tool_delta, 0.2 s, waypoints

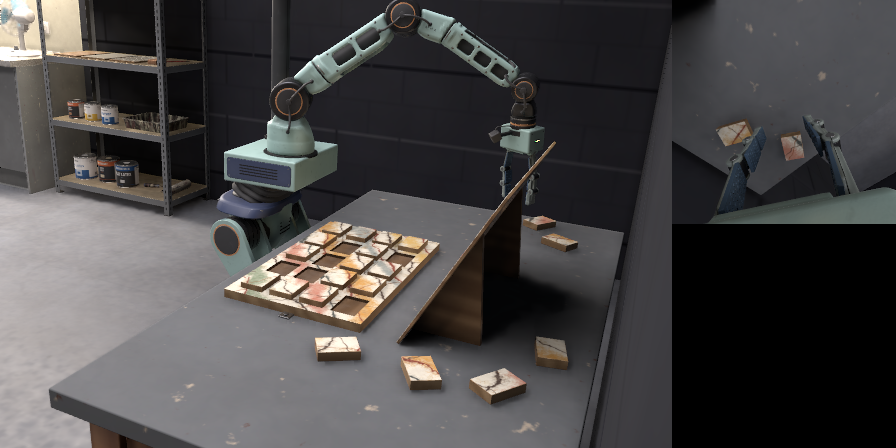R 505 486 1689, 8 99 6, -58 0 82, 67. Base. Camera 599, 1 33 94, 100 -4 0

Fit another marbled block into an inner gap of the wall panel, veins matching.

R439499525501498505500 B500500500
